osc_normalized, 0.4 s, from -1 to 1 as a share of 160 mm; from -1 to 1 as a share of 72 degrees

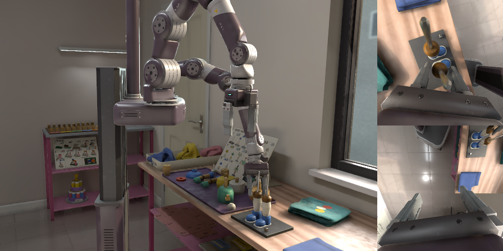R 303 -396 440, 0 0 -100, 81 58 0, 94. L 452 -72 122, -1 -41 -91, -100 3 0, 46. Base. Camera 92 -1397 606, 5 99 -15, 100 -5 1

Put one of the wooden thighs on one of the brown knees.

[0.000, 0.000, 0.000, 0.000, 0.000, 0.000, -1.00, 0.002, 0.002, 0.130, 0.000, 0.000, 0.000, 0.01, 0.000, 0.000, 0.000]
